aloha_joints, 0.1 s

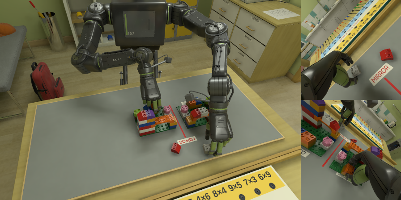R joints 72 11 -70 93 40 -88 60, 526 53 53, 0 1 -100, 97 22 0, 26, tips 16 28 124, 24 69 125, 6 69 125, -10 43 56, -22 42 51. L joints 96 24 -112 43 93 -46 25, 727 248 48, 0 0 -100, -100 0 0, 48, tips 15 -15 125, 24 -78 125, 7 -78 125, -10 -41 66, -22 -39 59. Torso joints 307. Base. Camera 1094 -3 673, -70 5 -71, 6 100 1
[1.668, 0.412, -1.948, 0.758, 1.617, -0.798, 0.429, 0.50, 0.015, -0.015, 0.125, 0.024, -0.078, 0.125, 0.007, -0.078, 0.125, -0.010, -0.041, 0.066, -0.022, -0.039, 0.059, 1.251, 0.187, -1.224, 1.624, 0.692, -1.530, 1.044, 0.27, 0.016, 0.028, 0.124, 0.024, 0.069, 0.125, 0.006, 0.069, 0.125, -0.010, 0.043, 0.056, -0.022, 0.042, 0.051, 0.307, 0.000, 0.000, 0.000]

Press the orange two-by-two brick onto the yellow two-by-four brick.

[1.646, 0.408, -1.946, 0.750, 1.608, -0.782, 0.431, 0.40, 0.015, -0.024, 0.124, 0.024, -0.073, 0.125, 0.007, -0.074, 0.125, -0.010, -0.041, 0.066, -0.021, -0.039, 0.059, 1.257, 0.185, -1.219, 1.626, 0.698, -1.538, 1.042, 0.32, 0.016, 0.024, 0.124, 0.024, 0.072, 0.125, 0.006, 0.072, 0.125, -0.010, 0.043, 0.056, -0.021, 0.041, 0.051, 0.307, 0.000, 0.000, 0.000]
